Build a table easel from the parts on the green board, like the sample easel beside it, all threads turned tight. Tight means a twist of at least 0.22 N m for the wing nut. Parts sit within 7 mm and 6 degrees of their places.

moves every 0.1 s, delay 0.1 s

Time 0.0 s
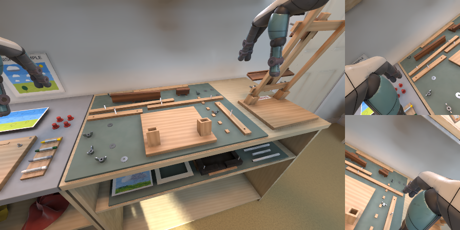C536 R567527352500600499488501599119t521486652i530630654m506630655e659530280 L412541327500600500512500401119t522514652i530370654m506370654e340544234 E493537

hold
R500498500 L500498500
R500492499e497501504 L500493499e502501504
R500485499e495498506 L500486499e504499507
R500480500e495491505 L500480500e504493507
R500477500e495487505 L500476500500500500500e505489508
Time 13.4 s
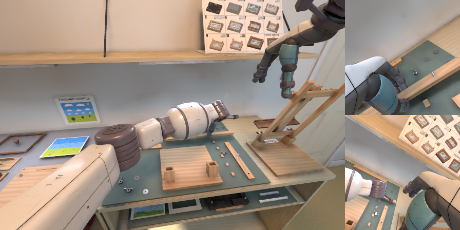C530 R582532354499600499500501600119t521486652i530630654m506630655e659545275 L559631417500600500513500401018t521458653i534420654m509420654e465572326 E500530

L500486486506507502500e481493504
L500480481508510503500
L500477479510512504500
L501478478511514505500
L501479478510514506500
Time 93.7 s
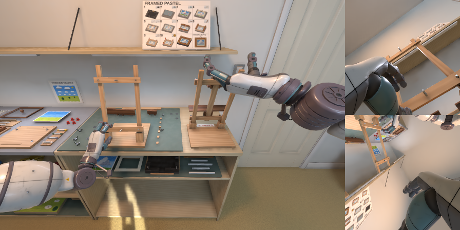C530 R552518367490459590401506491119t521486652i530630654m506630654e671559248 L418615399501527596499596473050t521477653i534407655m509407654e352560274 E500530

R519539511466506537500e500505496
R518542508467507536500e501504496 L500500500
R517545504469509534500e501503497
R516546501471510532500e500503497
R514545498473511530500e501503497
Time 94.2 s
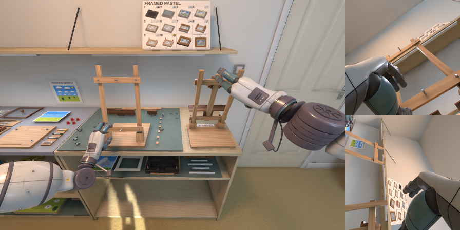C530 R563543372511520597420444521119t521486652i530630654m506630654e671561246 L418615399501527596499596473050t521477653i534407655m509407654e352560274 E500530

R513544495475512528500e500503498
R512543492476512525500e500503498
R511540490478512522500e500502498
R509538488481512520500e499504499
R508534487483512517500e500502499
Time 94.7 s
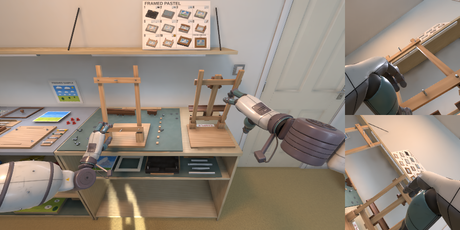C530 R569569367508565576461432562119t521486652i530630654m506630654e671563245 L418615399501527596499596473050t521477653i534407655m509407654e352560274 E500530

R507531487484512515500e500502500
R506527488486511513500e500501500
R505524488488509511500
R505520489490508508500
R504515491492507506500
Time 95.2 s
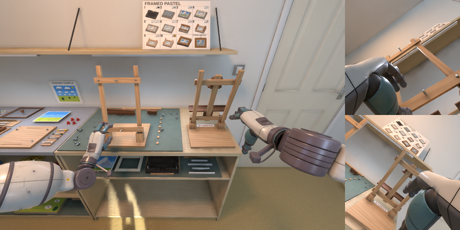C530 R573585360501583556491445583119t521486652i530630654m506630654e671564244 L418616399501527596499596473050t521477653i534407655m509407654e352560275 E500530

R502511494494505505500
R502508496496504503500
R501504497
R500501499
R500500500500500500500
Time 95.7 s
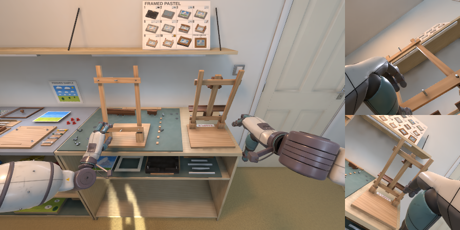C530 R574590357500587549500451587119t521486652i530630654m506630654e671565244 L418616399501527596499596473050t521477653i534407655m509407654e352560275 E500530

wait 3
Ri498500500m500488500
Ri495500500m500459491
Ri493500499m501434465
Ri494500499m502441445
Rm499469453
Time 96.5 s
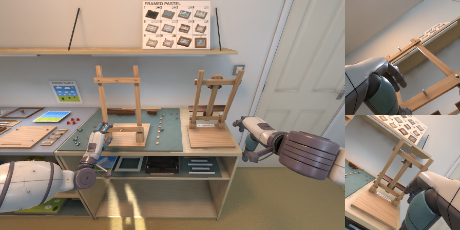C530 R574590357500587549501451587095t521486652i526628654m509575634e671565244 L418616399501527596499596473050t521477653i534407655m509407654e352560275 E500530

Ri497502499m500489473
Ri499501500m502496490
Ri499500500m501498495
Rt500501500i499491502 L499499499500500501500
Rt500505501i499488502 L493495493497498502500
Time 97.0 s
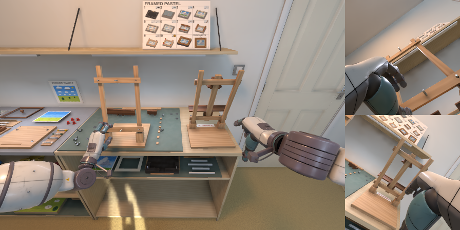C530 R574590357500587549501451587086t522486652i522630653m508554594e671565244 L418616399501527596499596473050t521477653i534407655m509407654e352560275 E500530

Rt500508501i500488501 L486490486494496504500
Rt500510501i500490500 L479485479491494505500
Rt500511500i500490500 L475484476490492506500
Rt500511500i500490500 L473483475489492507500
Rt500511500i500489495 L474483476488492507500e482482461
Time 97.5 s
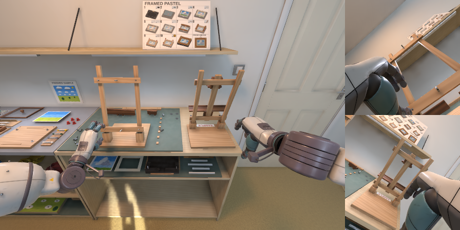C530 R574590357500587549501451587065t522498653i521612654m508555593e671565244 L409611391490537592494592462050t521477653i534407655m509407654e344554262 E500530

Rt499510500i501489489 L474483477488491506500
Rt500510497i502490485 L474483476488491506500
Rt501511490i503491486 L473482475488491506500
Rt502511483i502491491 L473483475489491505500
Rt502509483i501497496 L478486479492493504500
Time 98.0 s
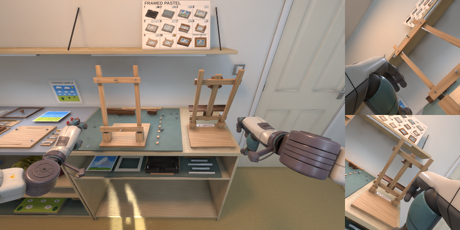C530 R574589357500587549501451587039t522515650i524594639m508555593e671564243 L394602377471554579492581441050t521477653i534407655m509407654e336547240 E500530

Rt501508489i500498499 L484490485495496503500
Rt500504496i500497500 L492495493
Rt500503499
hold
Ri500499500
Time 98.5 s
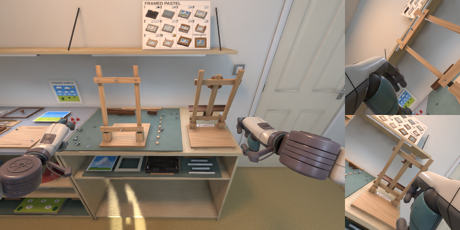C530 R574589357500587549501451587024t524526634i525587635m508555593e671564244 L387597370463559572492575434050t521477653i534407655m509407654e334547230 E500530

hold
Rt500503499i500497499m500500499
Rt500503500i500500499m501500500
Rt500502499i500498499m500500499 B502503500
Rt500501500i500501500m500500501 B505508500
Ri500501501 B509513500
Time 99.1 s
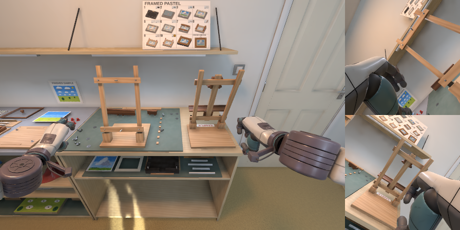C530 R573589357500587549501451587020t524530633i525585634m509555593e671565244 L387597370463559572492575435050t521477653i534407655m509407654e333547230 E500530

B511517500
B513520500
B516524500
Rm500500499 B518527500
B520530500
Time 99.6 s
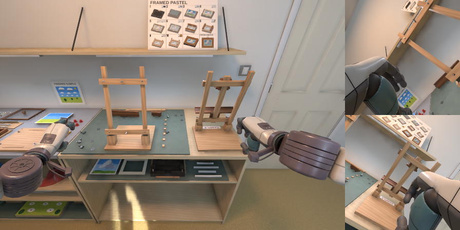C530 R573589357500587549501451587020t524530633i525586635m508555593e672565243 L387597370463559572492575435050t521477653i534407655m509407654e335547229 E500530

B522532501
B523535501
B524536500
B525538500
B525538500
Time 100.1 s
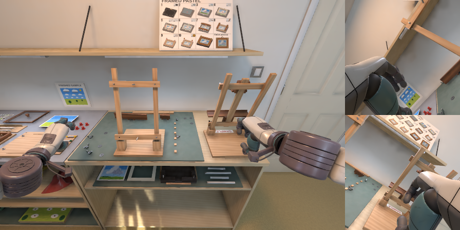C530 R574589357500587549501451587020t524530633i525586635m508555593e673564242 L387598370463559572492575434050t521477653i534407655m509407654e336547229 E500530

B526539500
B526539500
B525538501
B524537501
B524536500
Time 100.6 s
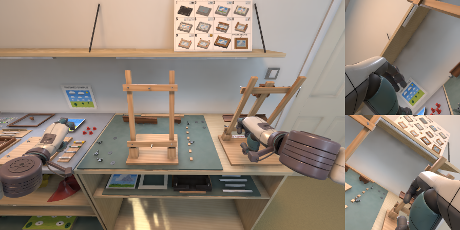C530 R574589356500587549500451587020t524530633i525586635m508555593e674564242 L387598370463559572493575434050t521477653i534407655m509407654e336547229 E500530

B523534500
L500500500 B521531500
B519529500
B517526500
B515522501
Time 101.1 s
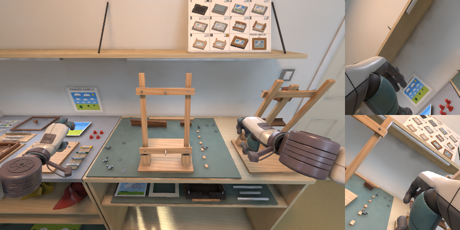C530 R574589356500587549501451587020t524530633i525586635m508555593e673564242 L387598370463559572492575434050t521477653i534407655m509407654e335547229 E500530

B512518501
B510515500
B507511500
B504507500
hold
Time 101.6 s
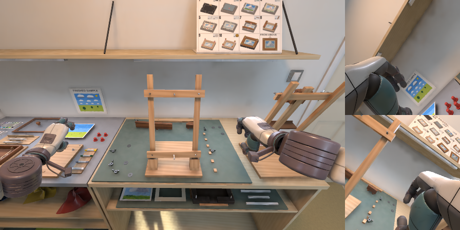C530 R574589356500587549500451587020t524530633i525586635m508555593e672564243 L387598370463559572493575434050t521477653i534407655m509407654e334547229 E500530

hold
hold
hold
hold
hold
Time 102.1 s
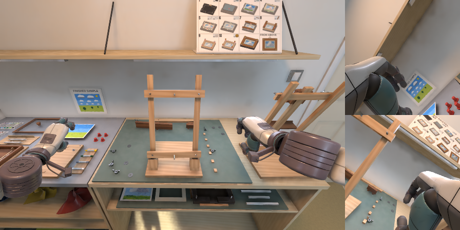C530 R574589357500587549501451587020t524530633i525586635m508555593e671564244 L387597370463559572492575435050t521477653i534407655m509407654e333547230 E500530

hold
hold
R501501502
R502506512500502501500
R503512524501505503500
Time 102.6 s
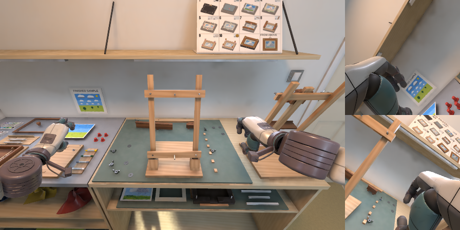C530 R574590357500587549501451587020t524530633i525586635m508555593e671565244 L387597370463559572492575435050t521477653i534407655m509407654e334547230 E500530

R503517536501508504500
R503520545500509505500
R502522548500510505500e479526534
R503522548499511505500
R503523547498511506500
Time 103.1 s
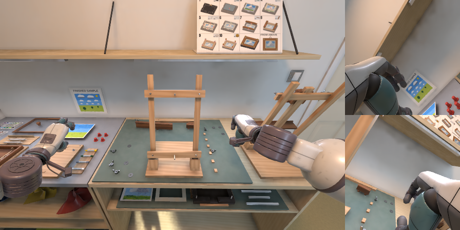C530 R575600378500587548518452586020t524530633i525586635m508555593e664576256 L387598370463559572492575434050t521477653i534407655m509407654e334547230 E500530

R504524547497511506500
R505525546496512506500e474519532
R506526546494512505500e472515533
R508526546492512505500e470513534
R509526547491511505500e469511534
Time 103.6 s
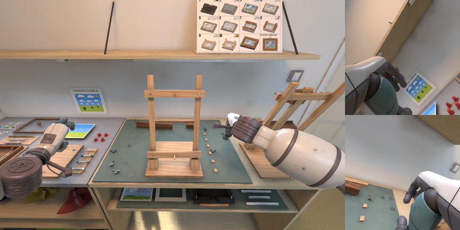C530 R578614403499592540541464584020t524530633i525586635m508555593e650587274 L387598370463559572492575434050t521477653i534407655m509407654e334547230 E500530

R511526546490511504500e467507536
R513525545488511503500e464503537
R516523544487511502500e462499537
R518522542486510501500e461495537
R518522535486509501500e463493534
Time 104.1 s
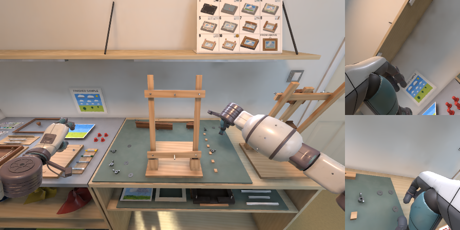C530 R585628425498598518559486580020t524530633i525586635m508555593e632590293 L387598370463559572492575434050t521477653i534407655m509407654e334547230 E500530

R517521527488508500500
R512517517491506499500
R507514509494504499500
R503508503
hold
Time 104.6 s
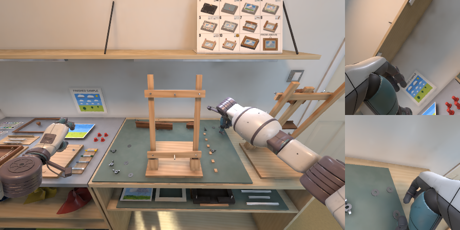C530 R591638435498600500567502574020t524530633i525586635m508555593e616587306 L387598370463559572492575434050t521477653i534407655m509407654e334547230 E500530

hold
hold
R499507500
R498514500499500500500
R498517500
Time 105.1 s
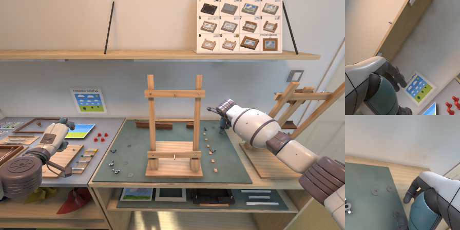C530 R591640435499600500567501574020t524530633i525586635m508555593e616588306 L387598370463559572492575435050t521477653i534407655m509407654e334547230 E500530

R499513501
R500510500
R500506500
R500503500
hold
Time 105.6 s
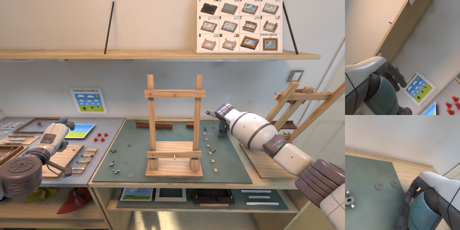C530 R591646435499600499567502574020t524530633i525586635m508555593e614591306 L387598370463559572492575434050t521477653i534407655m509407654e334547230 E500530

hold
R501501500
R501502500
hold
hold
Rt500501500i500499500
Rt500505500i500495500
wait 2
Rt500502500i501496500
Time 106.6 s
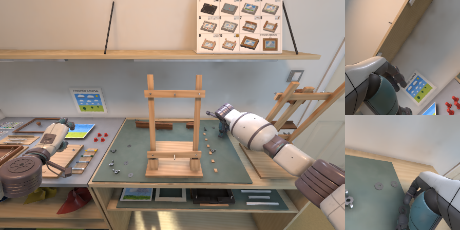C530 R591646435499600499567501574014t524534633i526582635m508555593e614591306 L387598370463559572492575434050t521477653i534407655m509407654e334547230 E500530

Ri501496500
Rt500501500i501496500
Rt500502500i500496500
Rt500503500i500496501
Rt500503500i500496501
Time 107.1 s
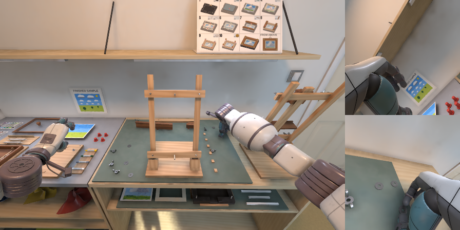C530 R591646435499600499567501574009t524537633i527577635m508554593e614591306 L387598370463559572492575434050t521477653i534407655m509407654e334547230 E500530

Rt500503500i500496500
Rt500503500i501495500
Rt500500499i500499499
Rt500502498i500497498m500500497
Rm500499496
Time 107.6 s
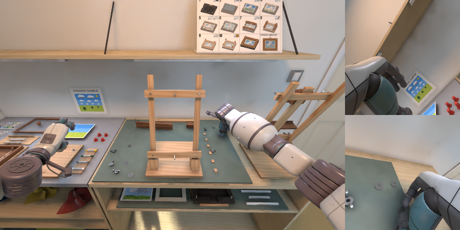C530 R591646435499600499568501574006t524538633i527575635m508554592e614591306 L387598370463559572492575435050t521477653i534407655m509407654e334547230 E500530

Rt501504499i501496499
Rm500500496
Rm500500496
Rm500500496
Rm500500496
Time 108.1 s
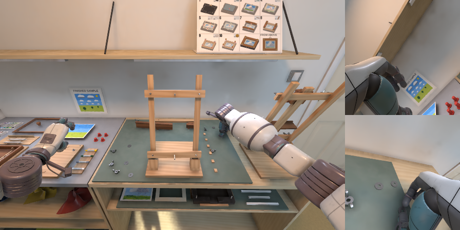C530 R591646435499600499568501574006t524538633i527575635m509554585e614591306 L387597370463559572492575435050t521477653i534407655m509407654e334547230 E500530

R500498500
R500494500m500501497
R500488501
R500483499501499500500t500503499i500497499e506492501
R496480492504498500500t500502499i500498499m500500501e517495491
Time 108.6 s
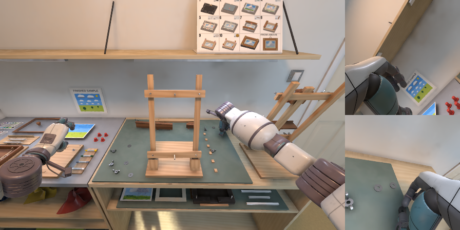C530 R591643435498600499567501574006t524538633i527575636m509555581e614590306 L387598370463559572492575434050t521477653i534407655m509407654e334547230 E500530

R493480482508496500500m500500502
R490482470511493500500m500500503
R488483462514492500500
R485485457515492500500t500503499i500497499e543509458
R483487454516492501500t500504499e540506457
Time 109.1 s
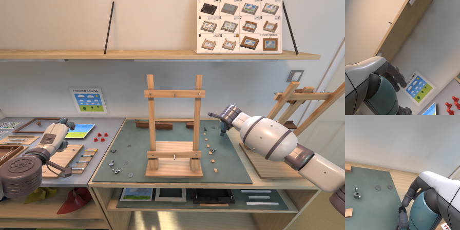C530 R586632422499598519560486579006t524538633i527575636m509555584e629592294 L387598370463559572492575435050t521477653i534407655m509407654e334547230 E500530

R481489453516492500500i501496499m500500499e535506457
R480490452516492499500m500500498e530506459
R478493452516492499500t501504498i501495498m500500497e526507462
R477493452516492499500e522507464
R476494452516493498500e517507467
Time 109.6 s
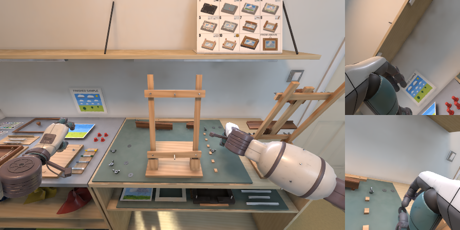C530 R576626398497588547548460578006t524538634i527574636m509555582e647595272 L387597370463559572492575434050t521477653i534407655m509407654e334547230 E500530

R475493452516494498500e513508469
R473495452516494497500e508511473
R473495454517495497500e505513476
R471495455517495496500e500517480
R469495457517496495500e496520484
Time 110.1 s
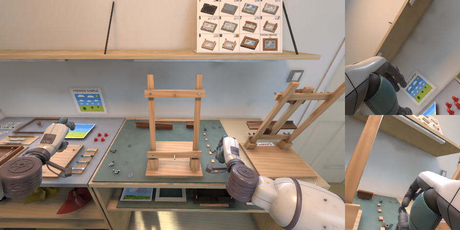C530 R562622375495571571537435567006t524538633i527574636m509555581e653600257 L387598370463559572492575435050t521477653i534407655m509407654e334547230 E500530

R467496459517496495500e491522489
R465495463518497495500e486526493
R463497470518498494500e479531498
R461497478517499494500e474531503
R464499489516499493500e473528508
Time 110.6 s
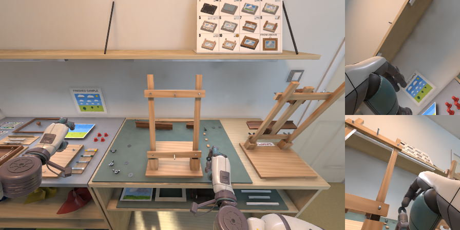C530 R544618356497546589525414545006t524538633i527574636m509555581e648612252 L387597370463559572492575435050t521477653i534407655m509407654e334547230 E500530

R470501499514499494500e475523510
R480504507511500495500e482515510
R490503510508500497500t501504499i501496498
R496503507t500503499i500497498m500500501
R499502502m500500502
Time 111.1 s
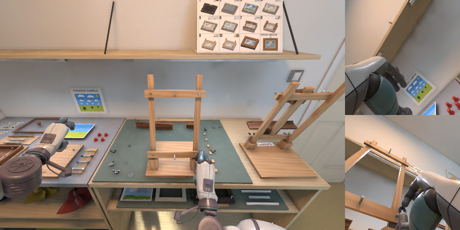C530 R533618357501527596517405527006t524538634i527574636m509555581e637622256 L387598370463559572492575434050t521477653i534407655m509407654e334547230 E500530

Rm500500503
Rt501503499
hold
R500501504
R501502508
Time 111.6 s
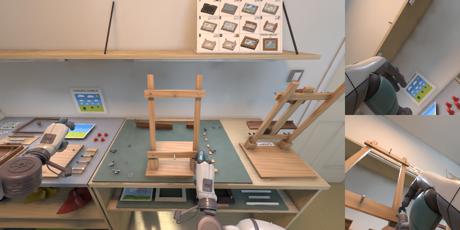C530 R533618358500527596517405527006t524538634i527574636m509555584e636622257 L387598370463559572492575434050t521477653i534407655m509407654e334547230 E500530

R501502510500501499500
R501502510
R500501506
hold
R500500500
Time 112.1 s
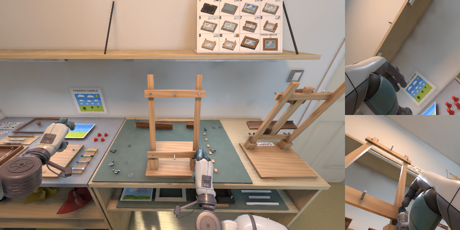C530 R533619362501527596517405527006t525538634i527574636m509555584e635623258 L387598370463559572492575434050t521477653i534407655m509407654e334547230 E500530

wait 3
R501501501500500501500
R501501502
R500501503
R500501504
R500501504
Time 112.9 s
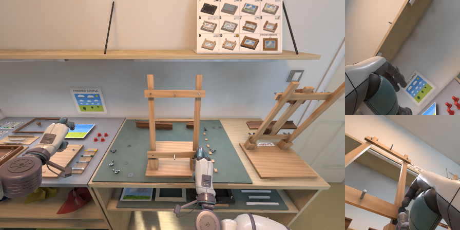C530 R533619363501527596518405527006t525538634i527574636m509555584e635623258 L387597370463559572492575434050t521477653i534407655m509407654e334547230 E500530

hold
hold
hold
R500501503
R500502505
R500501504
